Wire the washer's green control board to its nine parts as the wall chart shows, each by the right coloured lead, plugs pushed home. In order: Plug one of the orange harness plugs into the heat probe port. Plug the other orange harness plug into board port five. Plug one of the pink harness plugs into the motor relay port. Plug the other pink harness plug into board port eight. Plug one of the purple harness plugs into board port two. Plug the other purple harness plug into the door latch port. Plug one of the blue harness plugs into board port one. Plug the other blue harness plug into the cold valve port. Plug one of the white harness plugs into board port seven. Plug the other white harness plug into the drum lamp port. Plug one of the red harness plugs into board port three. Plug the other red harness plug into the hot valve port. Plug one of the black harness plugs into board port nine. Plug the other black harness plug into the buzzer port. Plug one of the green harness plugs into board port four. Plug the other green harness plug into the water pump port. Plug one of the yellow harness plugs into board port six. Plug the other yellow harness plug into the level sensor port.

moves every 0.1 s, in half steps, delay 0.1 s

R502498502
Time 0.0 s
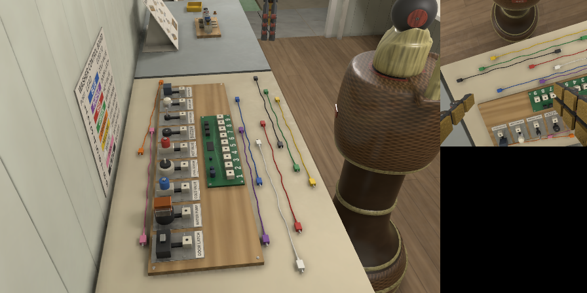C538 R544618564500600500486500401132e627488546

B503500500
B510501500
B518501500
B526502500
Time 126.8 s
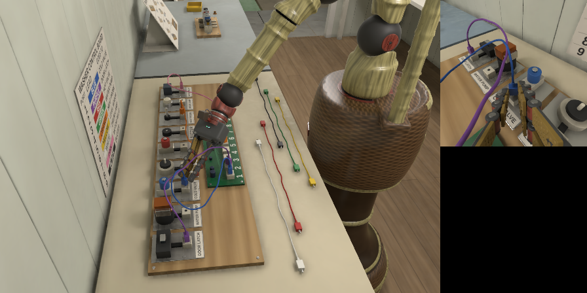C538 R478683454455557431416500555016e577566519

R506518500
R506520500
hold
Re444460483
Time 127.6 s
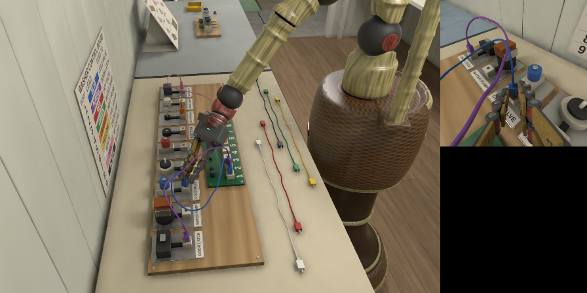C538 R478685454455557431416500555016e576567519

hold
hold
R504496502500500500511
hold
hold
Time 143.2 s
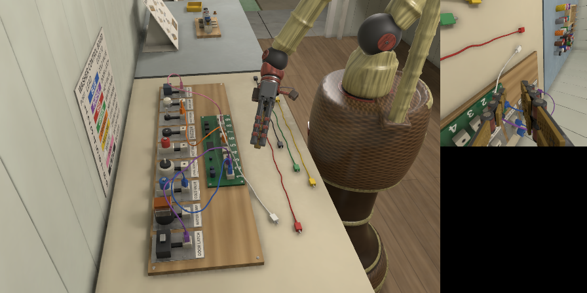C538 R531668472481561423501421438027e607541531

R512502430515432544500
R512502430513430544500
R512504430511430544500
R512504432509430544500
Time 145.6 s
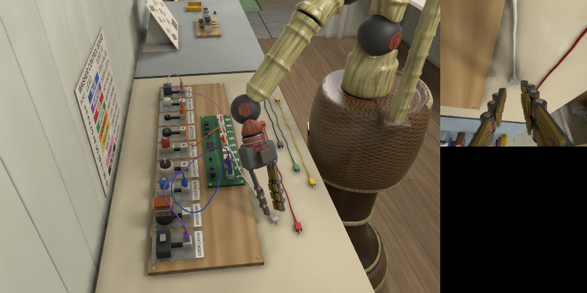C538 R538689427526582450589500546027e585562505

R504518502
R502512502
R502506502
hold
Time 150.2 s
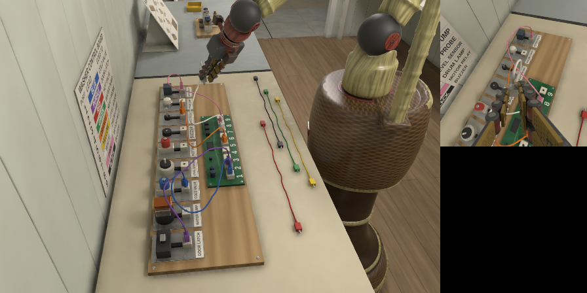C538 R490635522458579544582513555016e607534524

R453522605526490515500
R455532603524488511500
R457540599522488509500
R462552593520486509500
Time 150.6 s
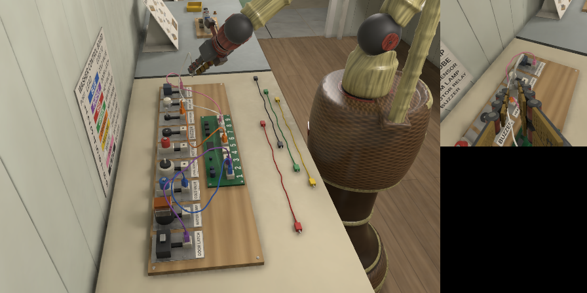C538 R479641543449567554577509563016e602539526

R464564587518486506500
R468576579514486502500
R472584569512488502500
R479586555508490502500
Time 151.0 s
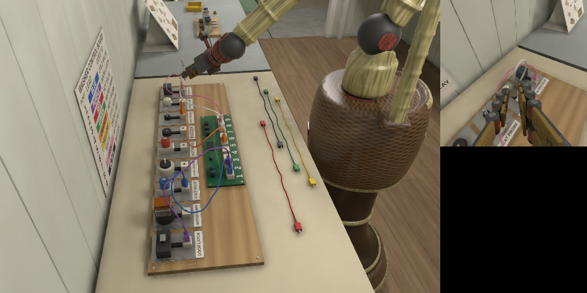C538 R471656561442560556571503571016e595549529

R481584542506492500500
R487570528504494500500
R492558516502496500500
R494538510
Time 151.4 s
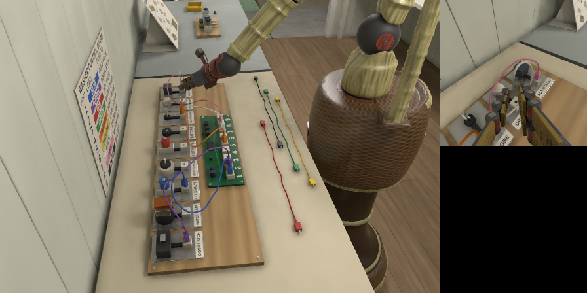C538 R466672568439557555567500574016e583557531

R496524506
R500510502
hold
R502496502
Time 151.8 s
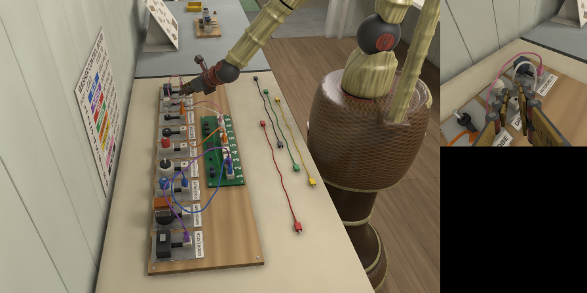C538 R465678569439557555567500575016e579561532

hold
hold
R502502504
R504506506
R504508506
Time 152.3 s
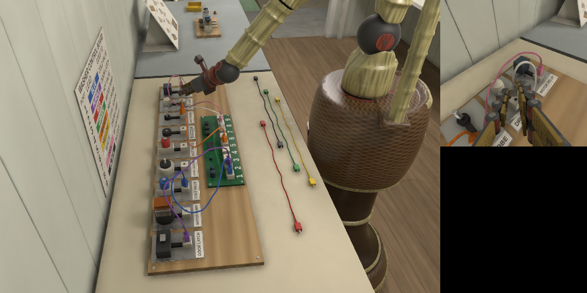C538 R465678569439557555567500575016e579561532

R504506504
R502508504
R502508504
R504508502
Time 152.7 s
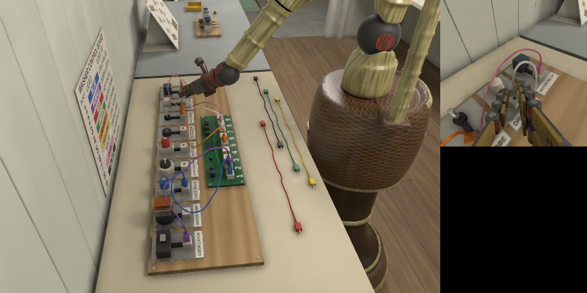C538 R465680570439557555567500575016e578563532

R504508502
R504508502
R504510502
R504512502
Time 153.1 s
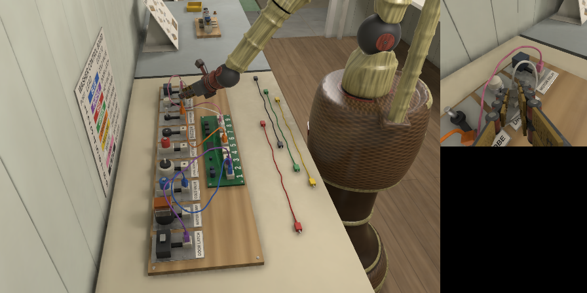C538 R465682570439557555567500574016e577564532

R504514502
R504516502
R506518502
R506522502
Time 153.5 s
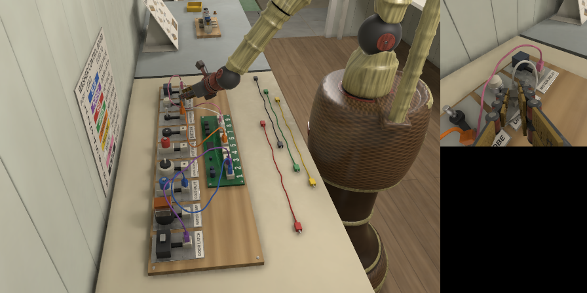C538 R465683570438556555567500574016e576565532

R506522504
Re440472500
R506516504498500496500
R504512504
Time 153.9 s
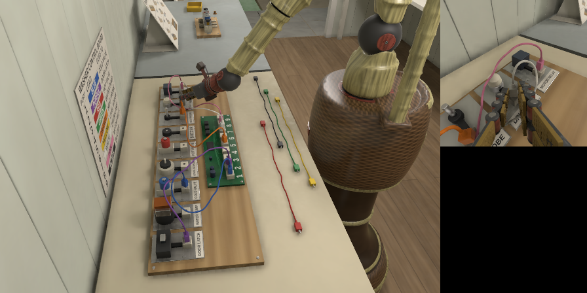C538 R466684570438555556567500574016e575566532

R504508502
R502502502
hold
hold
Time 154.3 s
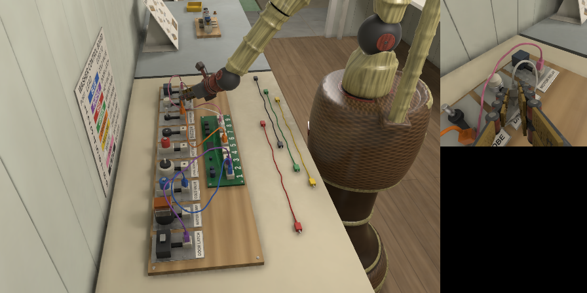C538 R465684570439556556567499574016e575565532

R504496500500500500500
hold
hold
hold
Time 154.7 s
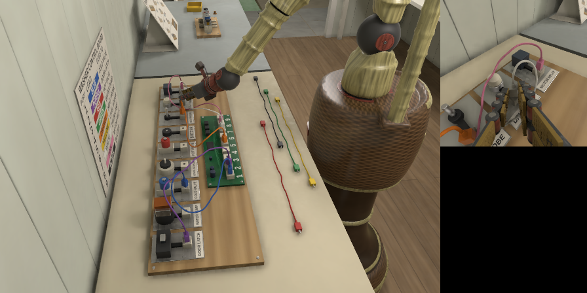C538 R466684570439556556567499574016e575565532

R504496502500500502511
hold
hold
hold
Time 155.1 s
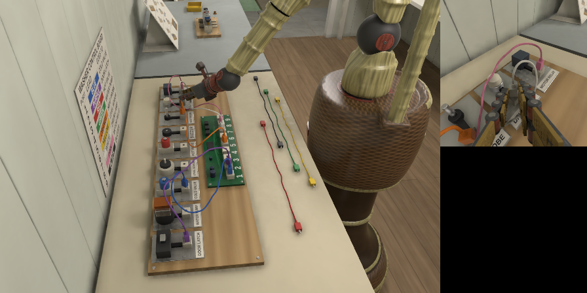C538 R466684570438556556567500574018e576565532

hold
hold
hold
hold
R510490494498498498500
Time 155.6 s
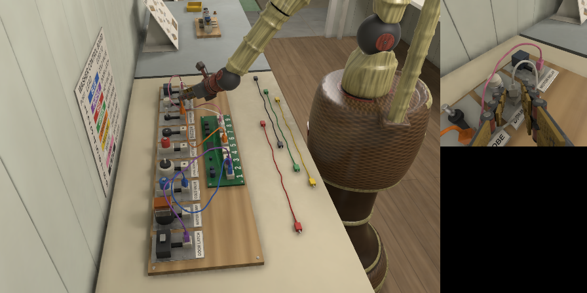C538 R466684570439556556567500574027e576565532

R520476487
R529446477498502500500
R535420469496504500500
R537398463494506500500
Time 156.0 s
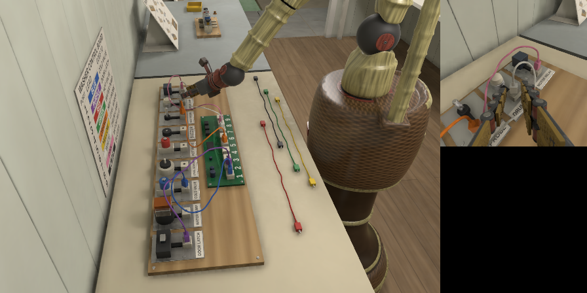C538 R469679567439557555567500574027e580560531

R537388461490508500500
R535386457486512498500
R537390451484512498500
R542400437480514495500
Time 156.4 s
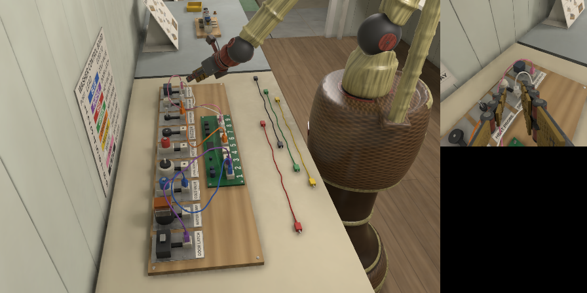C538 R478654557442561554571506570027e592542529

R548410427476514493500
R552426413472514491500
R558444405468514489500
R561460398466512487500
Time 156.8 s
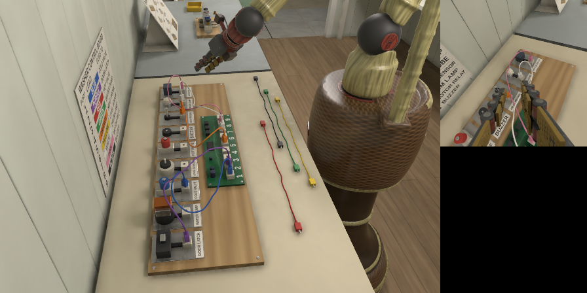C538 R489637540449573547578515561027e604526527

R561472394464510487500
R563484392462508485500
R563492390460506483500
R563500390460506483500
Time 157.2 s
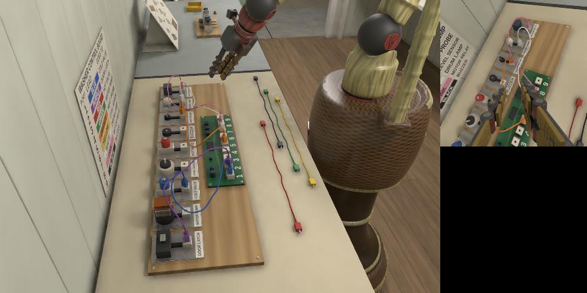C538 R502632517459586530583522551027e612517527

R563506388460506481500
R563510388460504481500
R563512390462502481500
R563514390462502481500
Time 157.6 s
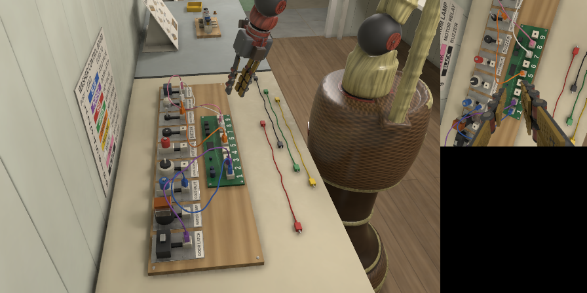C538 R515634493471595506588524542027e615514527

R565518390462502481500
R563522390464502481500
R563524392465504479500
R563530392467504479500
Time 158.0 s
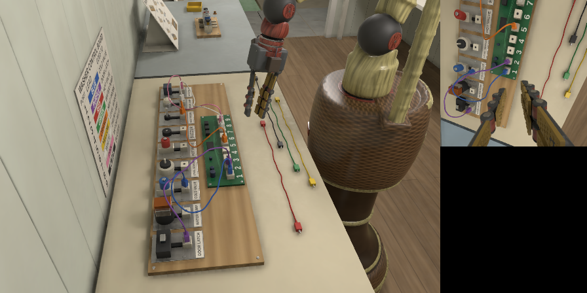C538 R528639469483597483591522534027e615513526

R561532394466504481500
R561538396468506481500
R561544398470506481500
R559552399472508481500
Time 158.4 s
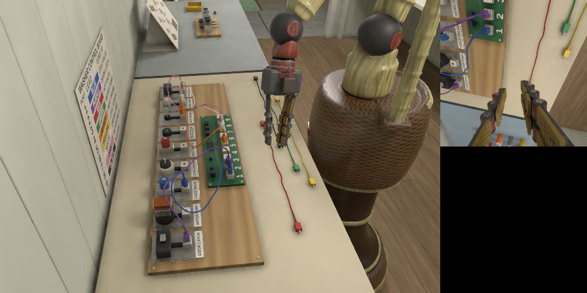C538 R541647447495593463595515526027e611516521

R554560405474508481500
R550576417476508481500
R542588431478510483500
R531594453482510488500
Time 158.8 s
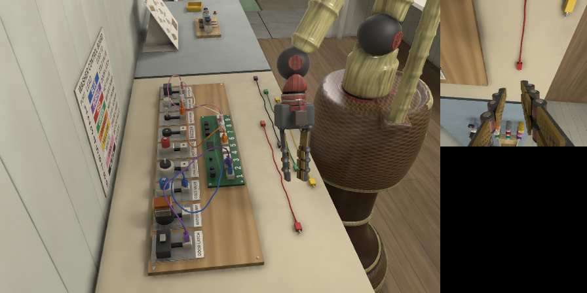C538 R552662427505586449598506519027e604526512

R523592471488508492500
R512580486492504496500
R506566494494502498500
R502544500496502500500
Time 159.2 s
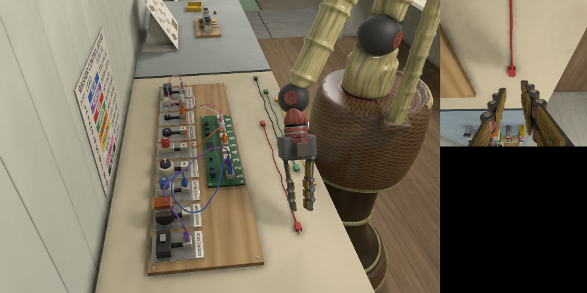C538 R555679421507582444599501514027e598541505

R502526502
R502510502
R502502502
hold
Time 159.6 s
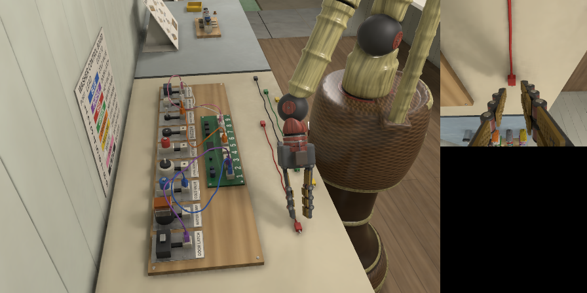C538 R556687421507581442599501514027e597547504

hold
R500502500500502500500
R498506498
R498514498500502498500
R498520498
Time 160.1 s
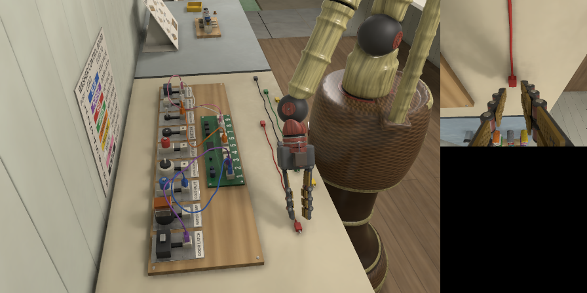C538 R555688420507581442599501513027e596548504

R500520498502502500500
R500516500
R502510502
R502506502
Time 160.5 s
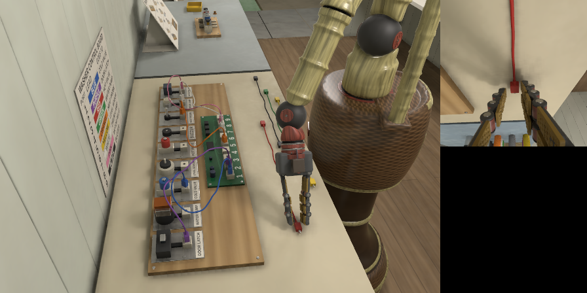C538 R554692420507582443599500512027e594551502

hold
hold
R502500502500500500473
hold
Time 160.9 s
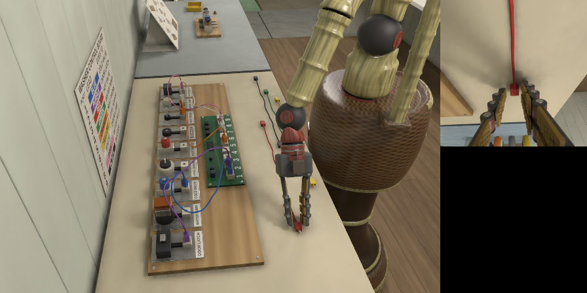C538 R554693420507582443599500512027e594552501

hold
hold
R500498500
hold
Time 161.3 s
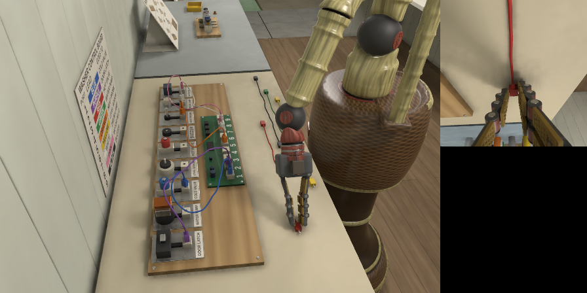C538 R555693420507582443599499512017e594552501

hold
hold
hold
hold
R502482504
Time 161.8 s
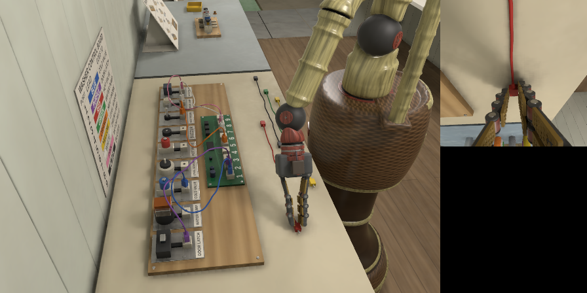C538 R554693420507582443599500511016e594552501

R502466510502498502500
R499444528508490504500
R499434550514480504500
R492436568522472509500
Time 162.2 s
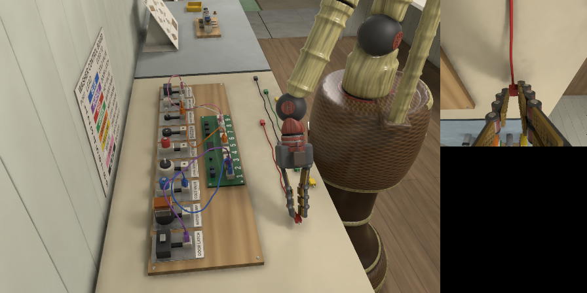C538 R554687422507583445599501514016e596546503

R490448582532468513500
R488460586538466517500
R488468586542468519500
R486476584543470521500
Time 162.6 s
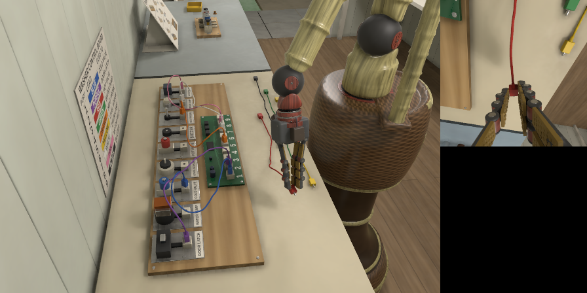C538 R552675441508594467592506539016e597531507

R482480582543470525500
R480482578543472527500
R478484573541474531500
R474486569541474533500
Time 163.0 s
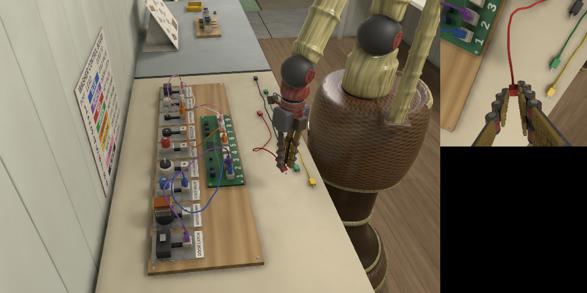C538 R548672457494600497580506559016e599523506

R472486565539472535500
R470488559537472539500
R469490557535470539500
R467490555531468539500
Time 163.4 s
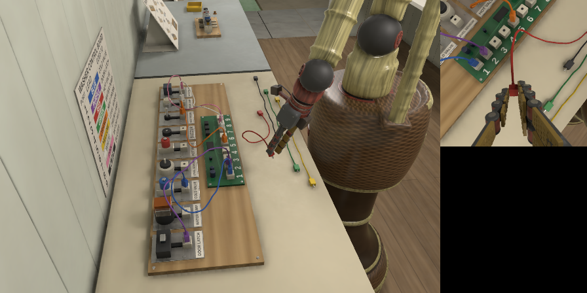C538 R542670469471594517567507574016e605523507

R463492549529466541500
R459494543525462541500
R455496535521458537500
R451498529515454532500
